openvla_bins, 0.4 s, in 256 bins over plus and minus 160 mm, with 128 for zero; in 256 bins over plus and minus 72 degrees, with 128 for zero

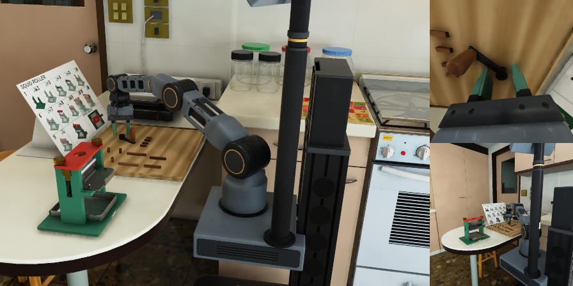R -364 -45 1762, -1 96 28, -99 4 -15, 39. Base. Camera 1436, 2 -93 -38

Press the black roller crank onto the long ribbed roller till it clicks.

128 135 131 128 128 128 105 128 128 128
